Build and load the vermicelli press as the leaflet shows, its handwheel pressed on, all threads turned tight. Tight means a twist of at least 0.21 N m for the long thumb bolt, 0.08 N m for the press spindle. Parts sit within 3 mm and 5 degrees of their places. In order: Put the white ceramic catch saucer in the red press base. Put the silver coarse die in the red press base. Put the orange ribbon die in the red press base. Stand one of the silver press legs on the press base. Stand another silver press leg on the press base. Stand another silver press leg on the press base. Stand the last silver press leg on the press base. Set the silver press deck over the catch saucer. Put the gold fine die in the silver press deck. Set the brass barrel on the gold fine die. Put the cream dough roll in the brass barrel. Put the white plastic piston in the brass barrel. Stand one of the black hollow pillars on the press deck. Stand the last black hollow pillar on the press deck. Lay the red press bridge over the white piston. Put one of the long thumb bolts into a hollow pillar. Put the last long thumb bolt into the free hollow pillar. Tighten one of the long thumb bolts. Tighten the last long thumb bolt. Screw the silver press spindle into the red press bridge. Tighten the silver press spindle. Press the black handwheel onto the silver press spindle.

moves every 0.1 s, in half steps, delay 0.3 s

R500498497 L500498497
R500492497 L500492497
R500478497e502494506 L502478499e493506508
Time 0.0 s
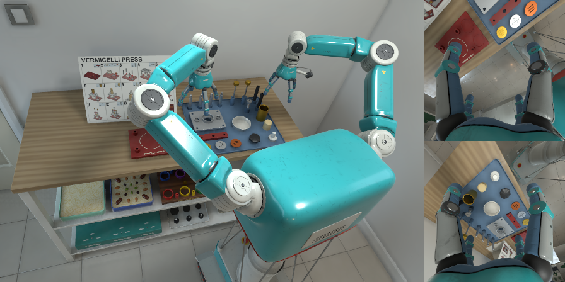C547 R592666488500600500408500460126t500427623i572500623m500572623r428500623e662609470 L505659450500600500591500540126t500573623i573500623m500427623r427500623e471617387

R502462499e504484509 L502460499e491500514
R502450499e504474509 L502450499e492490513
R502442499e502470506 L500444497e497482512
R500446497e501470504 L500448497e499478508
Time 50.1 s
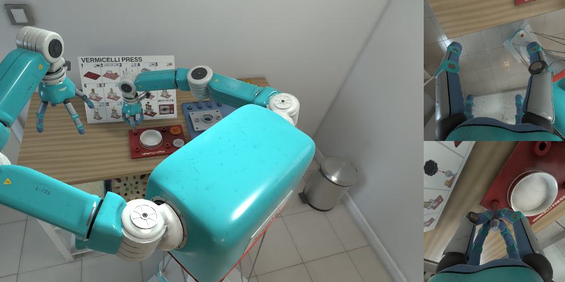C547 R438716472499600501509501400014t500488625i513500624m500515624r486500624e508645458 L413637392500600499567500574126t500573623i573500623m500427623r427500623e404608326

R542430531t500497500i502500500m500501500r498500501
R565446549t500497500i503500500m500501500r498500501
R579468561e574462567 Le500500500
R586480566i502500500
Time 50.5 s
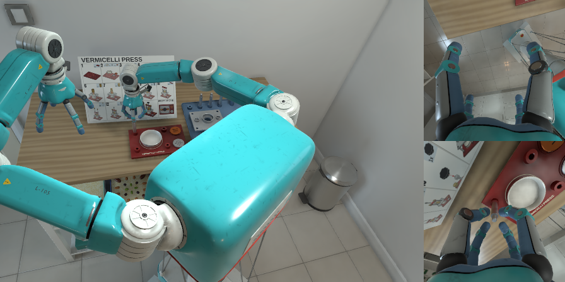C547 R441706475499600501509501400028t500480624i520500623m500521623r479500623e511639462 L413637392500600499567500574126t500573623i573500623m500427623r427500623e404608326

R587484568499500498500
R588490567
R587492568
R588496569
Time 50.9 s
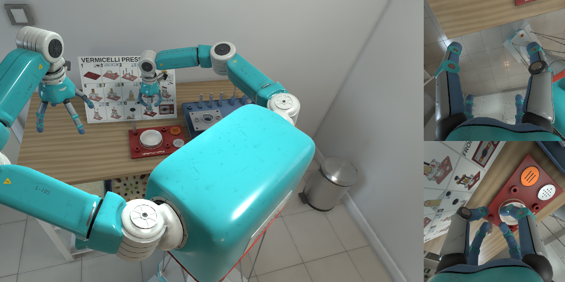C547 R458699488499600501509501400030t500478624i522500623m500522623r478500624e527630477 L413637392500600499567500574126t500573623i573500623m500427623r427500623e404608326

R588498569
R587500568
R587502568
R587504568
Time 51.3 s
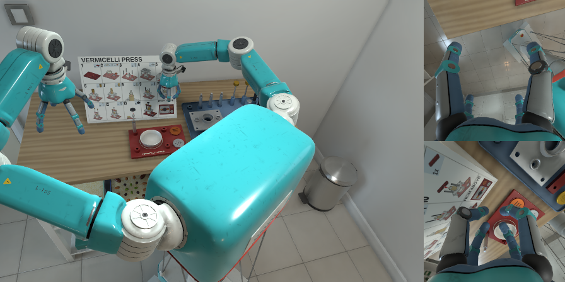C547 R476698503500600501509501400031t500478624i522500623m500522623r478500624e543628485 L413637392500600499567500574126t500573623i573500623m500427623r427500623e404608326

R590508568
R586512566
R580518563
R564526550
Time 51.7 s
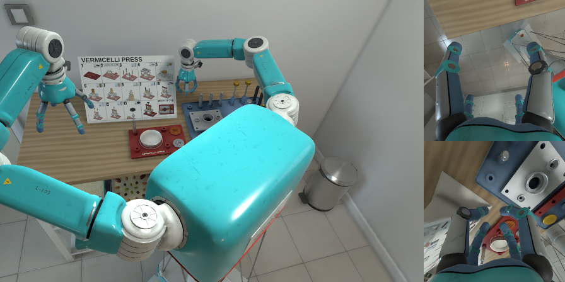C547 R495700518500600501509501400031t500478624i522500623m500522623r478500624e558628489 L413637392500600499567500574126t500573623i573500623m500427623r427500623e404608326

R544530533
R522524516
R508516504
hold
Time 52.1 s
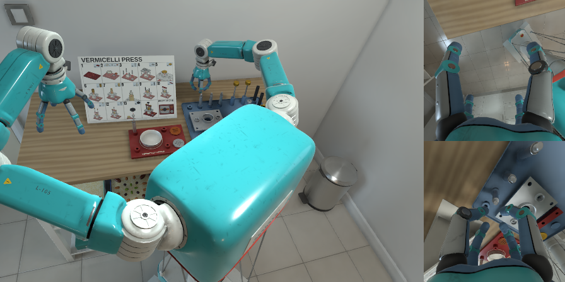C547 R510705530500600500509500400031t500478624i522500623m500522623r478500624e568630491 L414637392500600499567500574126t500573623i573500623m500427623r427500623e404608326

hold
hold
hold
hold
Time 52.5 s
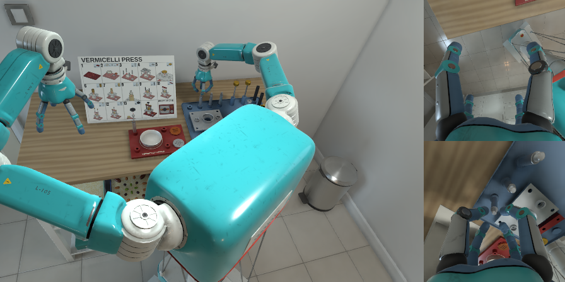C547 R512708531500600501509501400031t500478624i522500623m500522623r478500624e568632491 L413637392500600499567500574126t500573623i573500623m500427623r427500623e404608326

R502514499
R502530499
R502538499
R500536500t500505500i496500500m500496500r505500500
R502530499t500506500i495500500m500495500r506500500
R502520499500500500500t500506500i495500500m500495500r506500500
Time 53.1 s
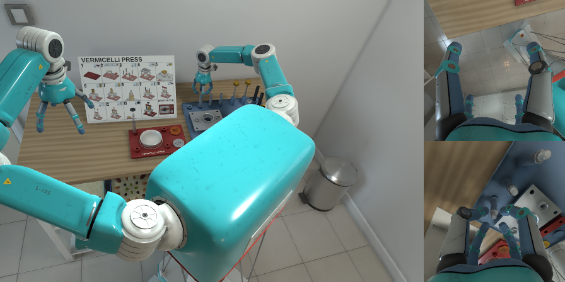C547 R512713532500600501509501400031t500478624i522500623m500522623r478500624e568634491 L413637392500600499567500574126t500573623i573500623m500427623r427500623e404608326

R502510499t500506500i495500500m500495500r507500500
Rt500506500i495500500m500495500r507500500
Rt500506500i495500500m500495500r507500500
Rt500506499i494500500m500494500r507500499
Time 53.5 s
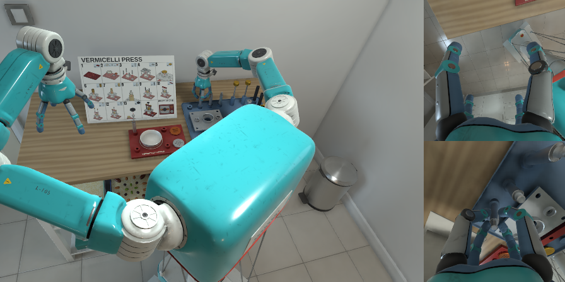C547 R512719532500600500509500400020t500484624i517500623m500517623r484500624e566638490 L413637392500600499567500574126t500573623i573500623m500427623r427500623e404608326

Rt500503498i496500498m500496498r505500497
Rt500507495i490500494m500490494r512500493
R502494499t500511493i485500490m500484490r517500489
R500478500i485500492m500485492r516500491
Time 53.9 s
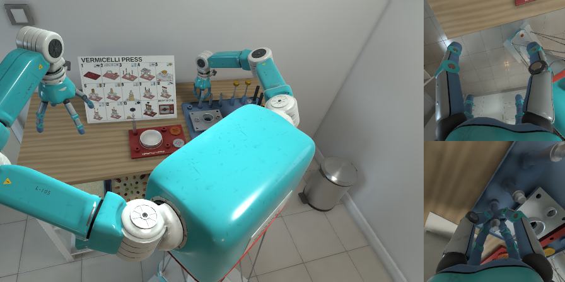C547 R512719532500600500509500400013t500488624i514500624m500514625r488500625e566639490 L413637392500600499567500574126t500573623i573500623m500427623r427500623e404608326

R496458495t500508496i489500494m500488494r513500493
R479446471e501462502
R459444443t500509496i488500494r514500493
R443452425t500510495i486500493m500486493r515500492
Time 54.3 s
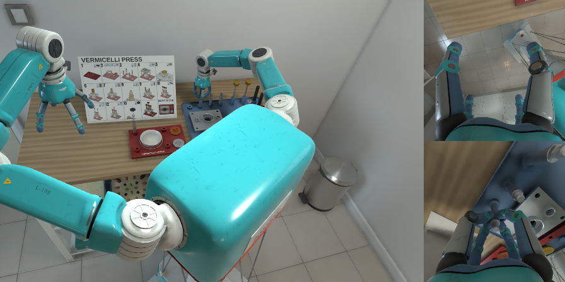C547 R512717532500600500509500400011t500489623i513500623m500513623r489500624e566638491 L413637392500600499567501574126t500573623i573500623m500427623r427500623e404608326

R437464417t500511494i484500491m500484491r517500490
R435474414t500512493r518500489
R435478414
R433482412
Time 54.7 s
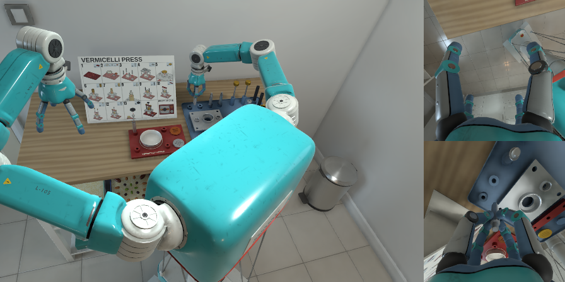C547 R502707520500600501509501400011t500489623i513500623m500513623r489500624e566630490 L413637392500600499567501574126t500573623i573500623m500427623r427500623e404608326

R433484412t500511494
R433486412497500500500
R433488412
R435490414e435494478
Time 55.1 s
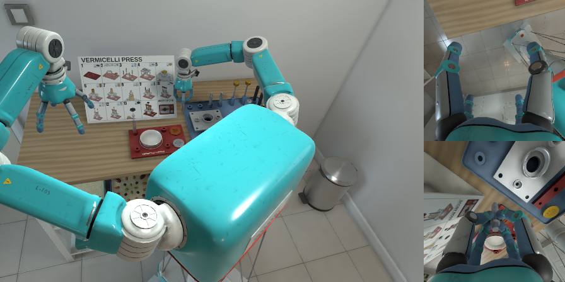C547 R488703501500600501509501400011t500489623i513500623m500513623r489500624e558627489 L413637392500600499567501574126t500573623i573500623m500427623r427500623e404608326

R433492412
R433494412
R432496411
R433498412
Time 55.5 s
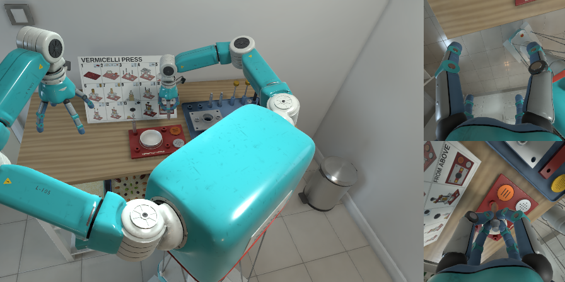C547 R473701483500600500509500400011t500489623i513500623m500513623r489500624e544627486 L413637392500600499567501574126t500573623i573500623m500427623r427500623e404608326

R433502412
R435510414501500502500
R438516419
R454522437
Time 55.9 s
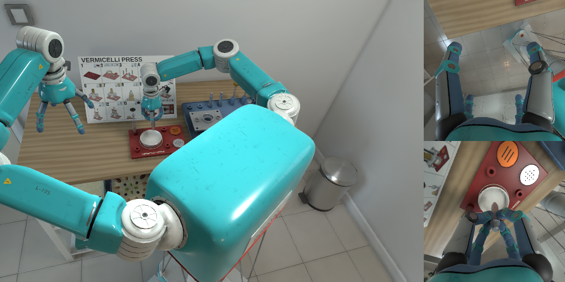C547 R458702464500600500509500400011t500489623i513500623m500513623r489500624e529628478 L413637392500600499567501574126t500573623i573500623m500427623r427500623e404608326

R468528456
R486524478
R497516492
hold
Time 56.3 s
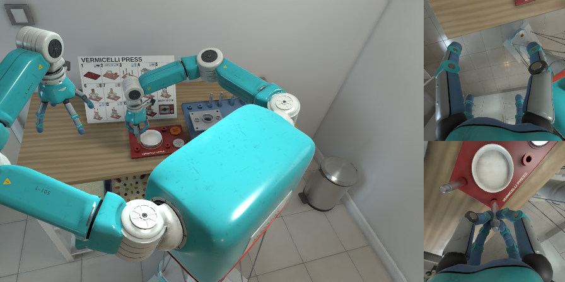C547 R446706449500600500509500400011t500489623i513500623m500513623r489500624e515632467 L413637392500600499567500574126t500573623i573500623m500427623r427500623e404608326

hold
hold
hold
hold
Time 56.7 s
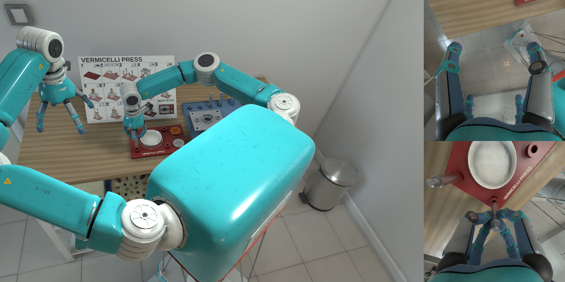C547 R445710447500600500509500400011t500489623i513500623m500513623r489500624e512635465 L413637392500600499567500574126t500573623i573500623m500427623r427500623e404608326

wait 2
R500504500
R500512500
R500518497
R500516497
R500516500
R501514502
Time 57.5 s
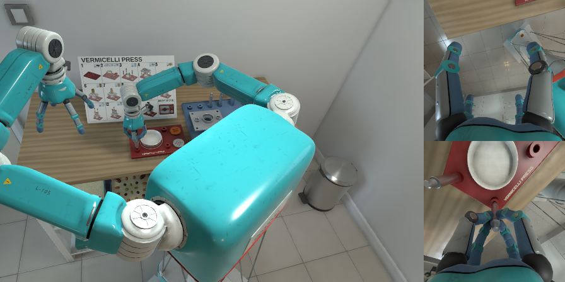C547 R445712447500600500509500400011t500489623i513500623m500513623r489500624e512636464 L413637392500600499567500574126t500573623i573500623m500427623r427500623e404608326

R502508499
hold
Rm500483490
hold
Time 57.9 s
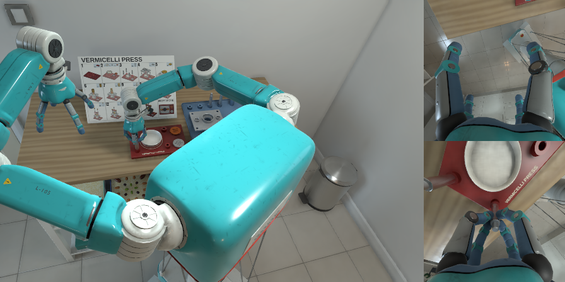C547 R445716447500600500509500400011t500489623i513500623m500513623r489500624e512639464 L413637392500600499567500574126t500573623i573500623m500427623r427500623e404608326

Rt500508496i488500494m500487493r513500493
R502498499t500503499i496500498m500496498r505500498
R502500499t500499500i501500500m500501500r499500500
Rt500498500i502500500m500502500r498500500
R502494499t500497500i503500500m500503500r497500500
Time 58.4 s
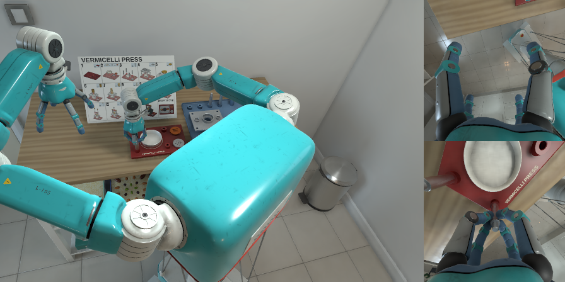C547 R445716447500600500509500400011t500489623i513500623m500513623r489500624e512639464 L413637392500600499567500574126t500573623i573500623m500427623r427500623e404608326

R502474499t500496500i504500500m500504500r496500500
R504450502t500492499i507500500m500508500r491500499
R517430517i505500500m500505500r493500499
R534424537t500497500i502500500m500501500r496500500
R555440559t500498500i502500500m500501500r497500500
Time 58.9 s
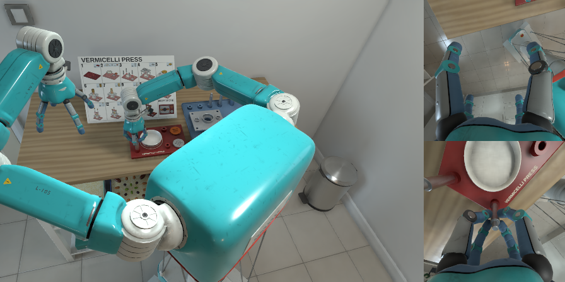C547 R445714447500600500509500400018t500485624i516500623m500517623r486500624e512638464 L413637392500600499567500574126t500573623i573500623m500427623r427500623e404608326

R569460574i501500500
R576476581r499500500
R577482582
R576486581
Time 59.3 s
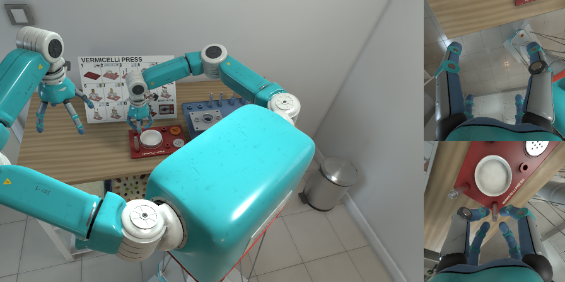C547 R452701455499600500509500400028t500480623i521500623m500521623r479500623e520628472 L413637392500600499567500574126t500573623i573500623m500427623r427500623e404608326

R577488582
R577492582e578486529
R577494582
R576494581
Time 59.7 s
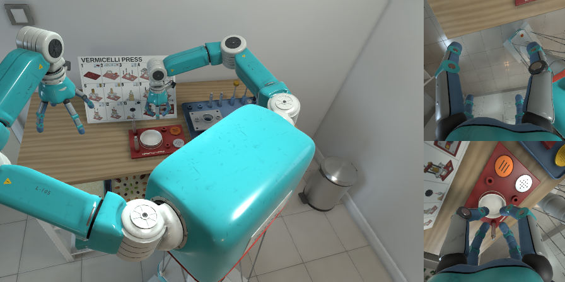C547 R468697472499600500509500400030t500479623i521500623m500522623r478500623e537625483 L413637392500600499567500574126t500573623i573500623m500427623r427500623e404608326

R576496581
R576500581
R577502582
R577504582
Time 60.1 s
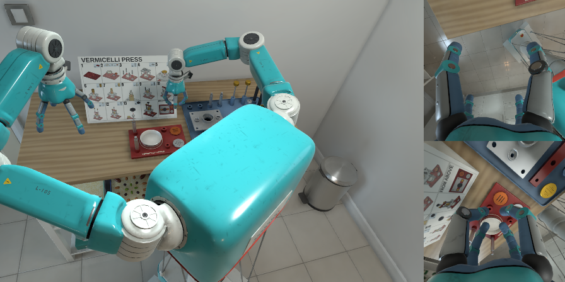C547 R484696490500600500509500400030t500479623i521500623m500522623r478500623e554623488 L413637392500600499567500574126t500573623i573500623m500427623r427500623e404608326

R577504582
R576508581
R573512580
R573518580
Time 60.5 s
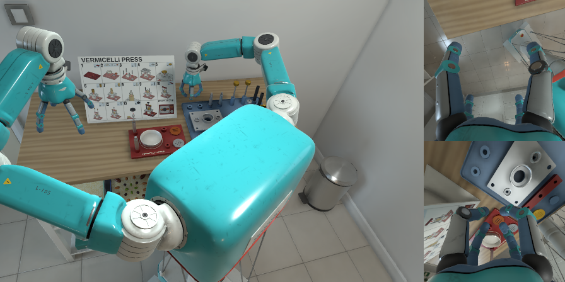C547 R500697508500600500509500400030t500479623i521500623m500522623r478500623e568623490 L413637392500600499567500574126t500573623i573500623m500427623r427500623e404608326

R571524577
R556530560e506514501
R538532539502500499500e498514501
R517526517
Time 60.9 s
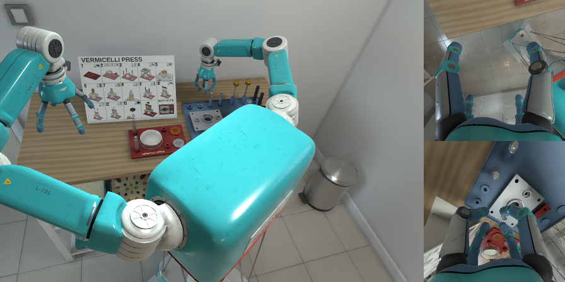C547 R514699523500600500509500400030t500479623i521500623m500522623r478500623e577626490 L413637392500600499567500574126t500573623i573500623m500427623r427500623e404608326

R508518504
hold
hold
hold
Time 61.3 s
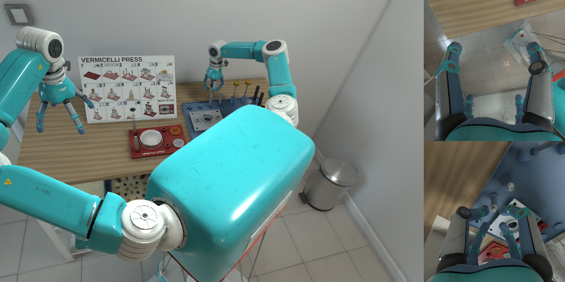C547 R525707535500600500509500400030t500479623i521500623m500522623r478500623e577629490 L413637392500600499567500574126t500573623i573500623m500427623r427500623e404609326

hold
hold
R499514498
R499530498
R500538497
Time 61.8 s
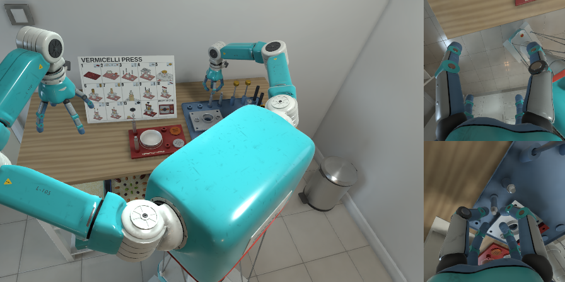C547 R525708535500600500509500400030t500479623i521500623m500522623r478500623e577630490 L413637392500600499567500574126t500573623i573500623m500427623r427500623e404609326

R502536499t500504500i496500500m500496500r505500500
R502530499i495500500m500495500
R502522499t500504500m500495500r506500500
R502510499t500504500i495500500m500495500r506500500
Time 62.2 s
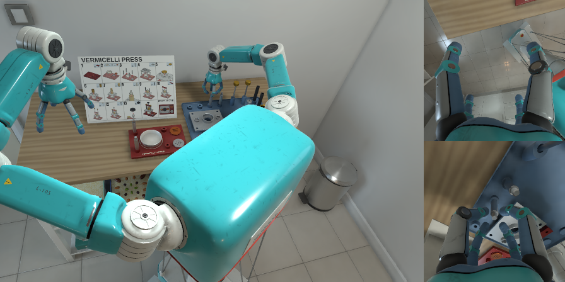C547 R525714535500600500509500400030t500479623i521500623m500522623r478500623e576633491 L413637392500600499567500574126t500573623i573500623m500427623r427500623e404609326

Rt500504500i495500500m500495500r506500500
Rt500504500i495500500m500495500r506500500
Rt500504501i495500500m500494500r506500500
Rt500505500i499500500m500494500r501500499
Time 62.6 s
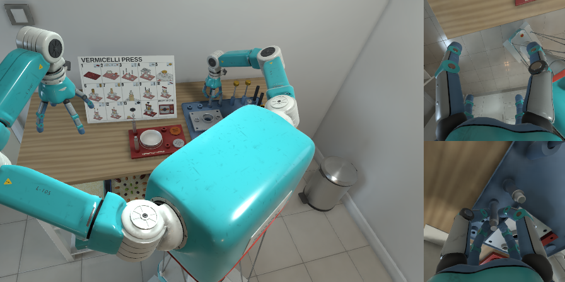C547 R525719535500600500509500400020t500483623i517500623m500517623r484500624e575636491 L413637392500600499567500574126t500573623i573500623m500427623r427500623e404609326

Rt500502499i495500498m500496498r506500497
R502496499t500506496i488500494m500489494r512500493
R502478499t500510493i483500490m500484489r518500490
R495458494t500511493i482500489m500483489r518500489
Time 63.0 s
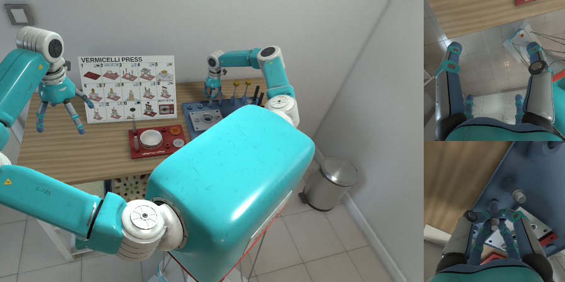C547 R525719535500600500509500400013t500487624i514500624m500513624r487500625e575636491 L413637392500600499567500574126t500573623i573500623m500427623r427500623e404609326

R470446470i483500490m500484490r518500490
R446448443r517500490
R430458428
R423470422
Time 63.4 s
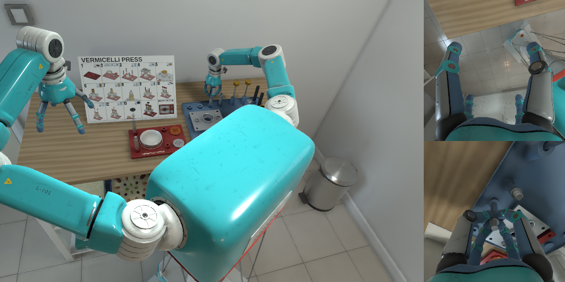C547 R525715535500600500509500400011t500488623i512500623m500511623r489500623e576634491 L413637392500600499567501574126t500573623i573500623m500427623r427500623e404609326

R422478421
R421480419
R420484417
R420486417e438492493
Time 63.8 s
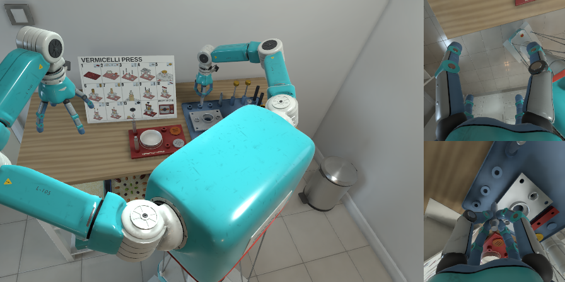C547 R511707521500600501509501400011t500488622i512500623m500511623r489500623e572628490 L413637392500600499567501574126t500573623i573500623m500427623r427500623e404609326

R420490417e433492490
R421494419
R424500419
R423504422
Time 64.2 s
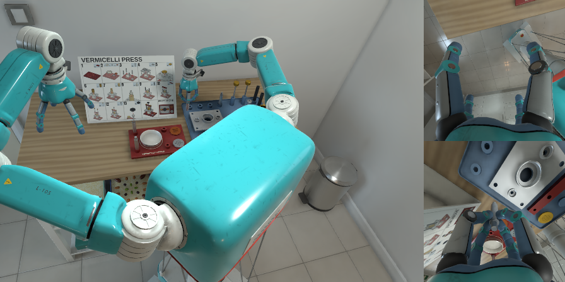C547 R493704504500600501509501400011t500488622i512500623m500511623r489500623e561627490 L413637392500600499567501574126t500573623i573500623m500427623r427500623e404608326

R438514436
R456520453
R478520477
R494516492
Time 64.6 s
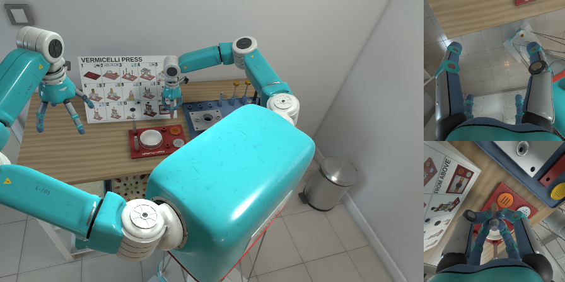C547 R476704487500600500509500400011t500488622i512500623m500511623r489500623e545628486 L413637392500600499567501574126t500573623i573500623m500427623r427500623e404608326

hold
hold
hold
R502496499
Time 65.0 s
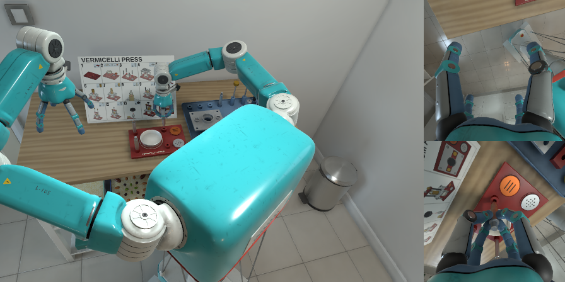C547 R470709481500600500509500400011t500488622i512500623m500511623r489500623e538631484 L413637392500600499567501574126t500573623i573500623m500427623r427500623e404608326

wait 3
R502504499
R500514497
R500518497
R502516499
R503516500
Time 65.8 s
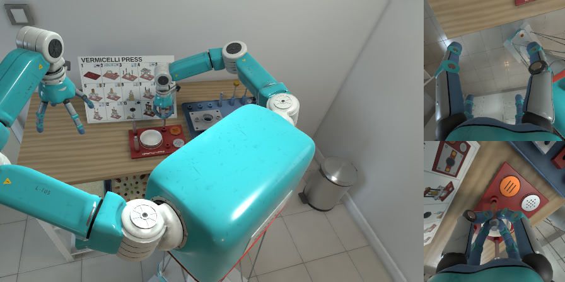C547 R470710481500600500509500400011t500488622i512500623m500511623r489500623e538632484 L413637392500600499567500574126t500573623i573500623m500427623r427500623e404608326

R503514500
R502508499
hold
Ri483499490r517499491
